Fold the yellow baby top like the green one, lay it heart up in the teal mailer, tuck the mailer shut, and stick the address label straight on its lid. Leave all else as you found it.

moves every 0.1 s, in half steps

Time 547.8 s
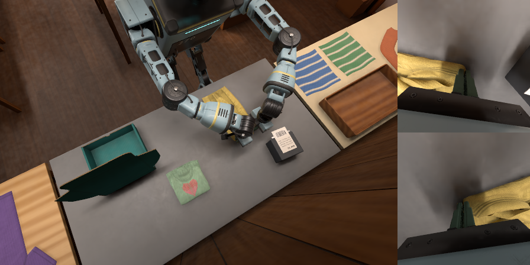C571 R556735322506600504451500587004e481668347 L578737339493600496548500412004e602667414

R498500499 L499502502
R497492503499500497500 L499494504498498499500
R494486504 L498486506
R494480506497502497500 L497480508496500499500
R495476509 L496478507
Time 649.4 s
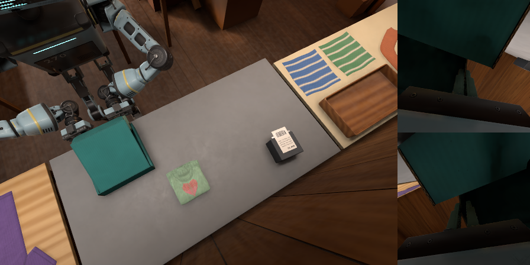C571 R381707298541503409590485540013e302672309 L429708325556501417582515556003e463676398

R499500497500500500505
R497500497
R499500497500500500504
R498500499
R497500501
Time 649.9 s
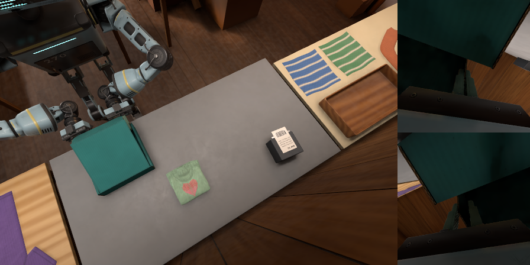C571 R380707298541503409590485540022e301672309 L429708325556502417582515556003e463676398

R493500508 L500502500500500500500
R490500518e491516501
R487500525e484528503
R487498527e481536506
R484500524e484528505
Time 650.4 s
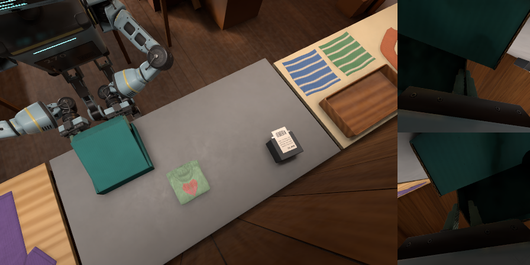C571 R377707303541503409590485540022e298677310 L429708325556502417582515555003e463676398

R484500522e486520504
R486500516503496505500e480512502
R486500510506494508500e473502499
R482502504508492513500e465490497
R478498501511492516500
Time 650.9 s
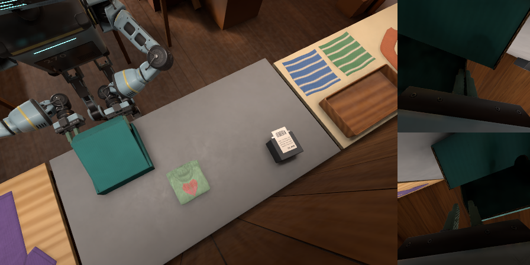C571 R373707306545511411589490544022e292679310 L429708325556502417582515555003e463676398

R474496496513490519500
R470494490512490521500
R466492487512490521500
R467490485512488521500e435452504
R467490485512488521500e437446506
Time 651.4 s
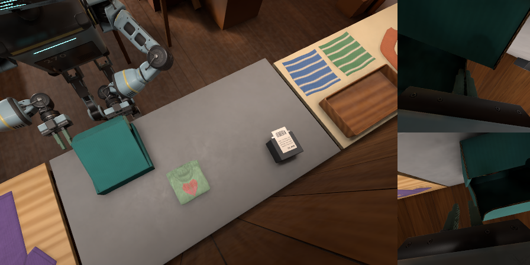C571 R364705303549530418586501552022e276669309 L429708325556502417582515555003e463676398

R469488485514488521497
R477488488514488521497
R484486491513488523500
R491484495511484523500
R498482499510482520500
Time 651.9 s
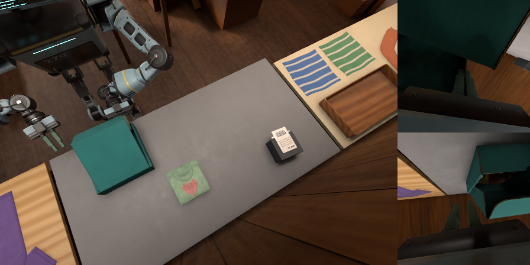C571 R359701301551549429577511563019e263656312 L429708325556502417582515555003e463676398

R503480499511478518500
R505476497509478518496
R506472496509478518500
R508472494508476520500
R508470494510476520500
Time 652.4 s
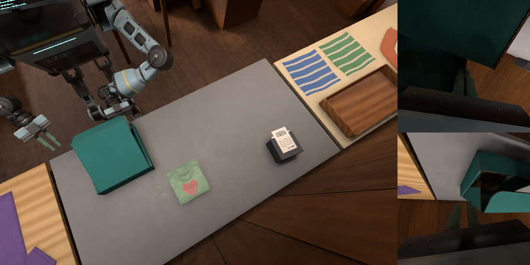C571 R361694300554564445560517578015e257647315 L429708325556502417582515555003e463676398

R509470492510476520497e497454509
R511470491509476518500
R511472491509478518500
R511474491510478520500
R512476489510476520497
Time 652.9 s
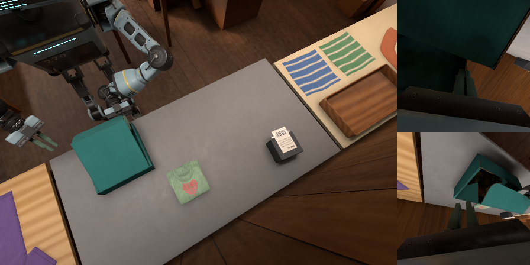C571 R364686298551578463539517591008e259636317 L429708325556501417582515556003e463676398

R512482489508476520500
R512486489509476518500
R514492490509476518500
R516494490508474515500
R525496496505472510500
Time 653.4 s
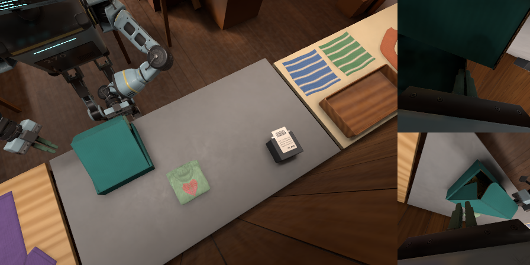C571 R368683296545587481514514598008e266632315 L429708325556502417582515556003e463676398

R532498498504472508503
R540498499504472508503e551496487
R546500501506472508497e559494488
R550498502504474508500
R551498504504474508500
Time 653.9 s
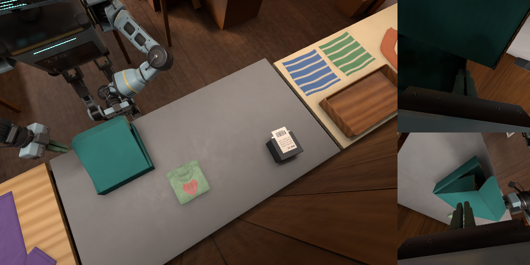C571 R380682296541591497487509599005e279632312 L429708325556501417582515556003e463676398

R553500507504474508497
R548500508504474508500
R544500508504476506500 L501500498499500502500
R542500508503476505500
R535502508503480505500 L500500500
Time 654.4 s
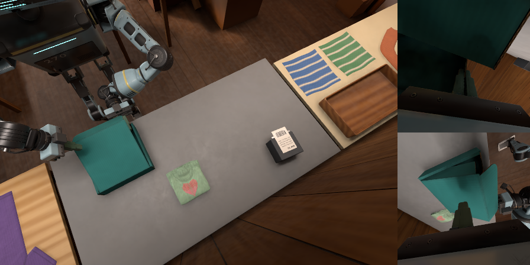C571 R392682298535593509464504593000e296634310 L429708325556502417582515556003e463676398

R531504508503484505500
R527508507503488503500e539500504
R525514506502490501500e530502504
R523520508502494501500e523512501
R520524509502494501500e525514500
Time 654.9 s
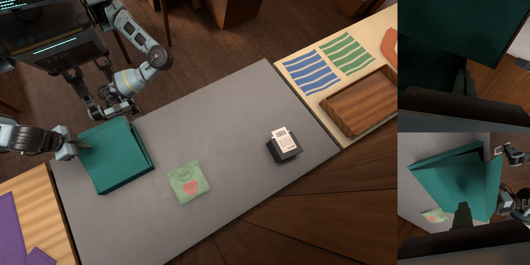C571 R399686300531594515455501589000e306636311 L429708325556502417582515556003e463676398

R520524509502494501500e521516501
R517524506500494500500e521512501
R509516503e513508500
R504504501500500500500
hold
hold
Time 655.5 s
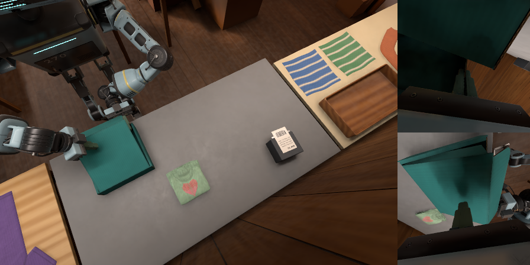C571 R402689302531594516452500588000e310639311 L429708325556502417582515556003e463676398

R503508503500498500500
R509516505501496503500
R509514505
hold
hold
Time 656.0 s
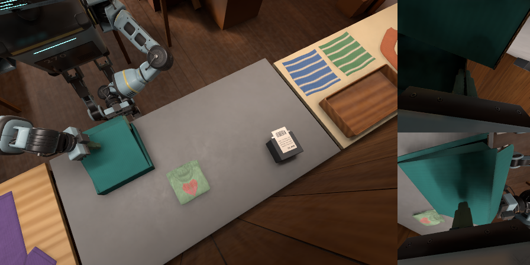C571 R403692302529594517451499587000e312640311 L429708325556502417582515556003e463676398

hold
R501502498 L502500501500500500510
R501504498
R500506500 L504500501
R500506500 L504500501499500502515
R500506500 L504500501
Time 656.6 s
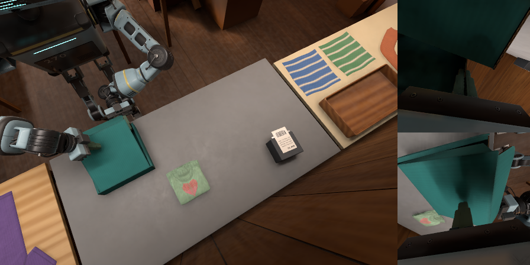C571 R403693302529594517451499587000e312641311 L429708325556502417582515555003e464676399

R500506500 L504500501500500500519
hold
L501500503
L497502509
L492502518
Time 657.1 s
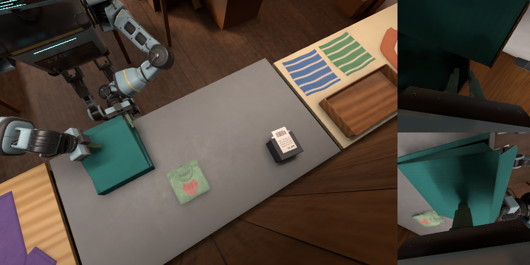C571 R403694302529594517451499587000e312641311 L429708326556502417582515555022e464676399

L486502523
L485502525500500500503
L482502528e499528510
L482502530e500542519
L480504534507502498500e503536522
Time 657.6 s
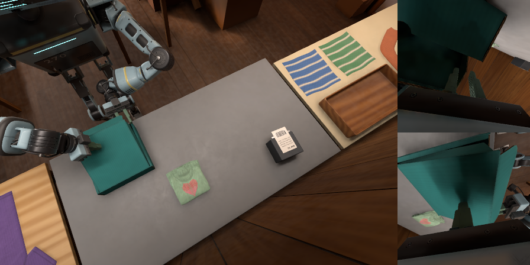C571 R403694302529594517451499587000e312641311 L425709333556502417582515555025e464682402

L480502535516506497504e508522521
L477504537521510494500e511508516
L475506536525512494505e509498509
L472506528526510498500e502494501
L468506521526506504505e494498492
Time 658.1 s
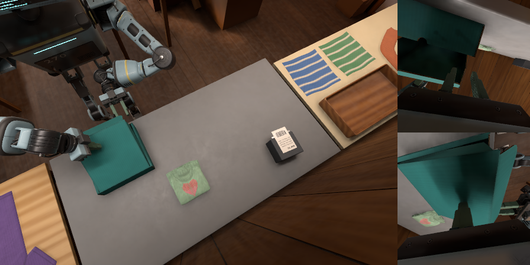C571 R403693302529594517451499587000e312641311 L419710342549517415587502550034e466684405

L460510508526504511500e482504479
L454510498525502513505
L455508489523500512500
L458506486522500511500
L463506484518500510500
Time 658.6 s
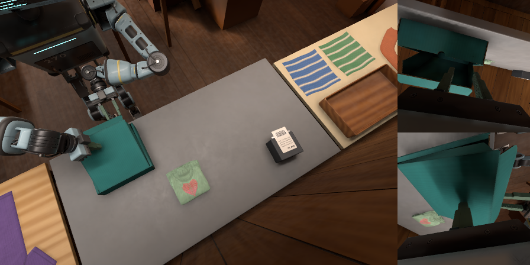C571 R403694302529594517451499587000e312641311 L407712342545541420587500549044e459687398

L468504483512500508505e472504476
L470504482511500506500e474500477
L472504482509500505500e477502480
L478504484509500505500e480504483
L484502486507500504500e485502487
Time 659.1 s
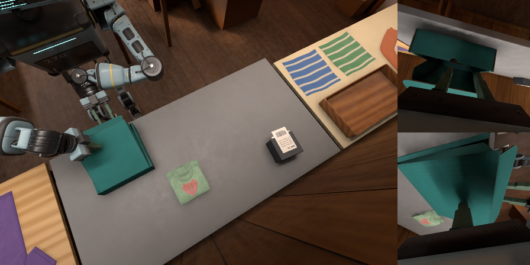C571 R403694302529594517451499587000e312641311 L400713337542552425587500549049e453688393

L489500490
hold
hold
hold
R498504499
R497508501499500497500 L501500498
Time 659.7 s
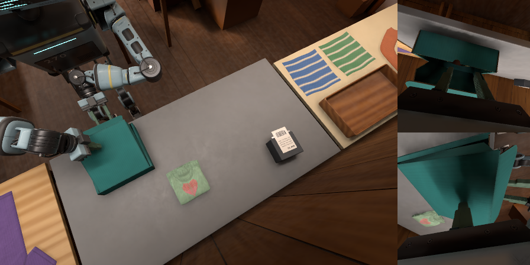C571 R403694302529594517451499587000e312641311 L398713336541553426587500549049e451688392

R497510501 L501498496
R497512503 L501498496
R497514503 L501498496
R496514505 L499498496
R496516505 L499498496
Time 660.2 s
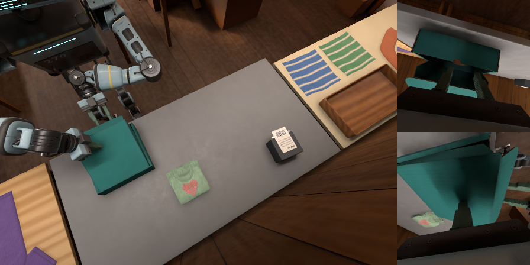C571 R402697303530594517451500587000e310643310 L398713335541553426587500549049e451688391

R496516505 L499500496
R498516506 L501500496
R498514506 L501498496
R498514506 L501498496
R499514504 L499500496501500498500
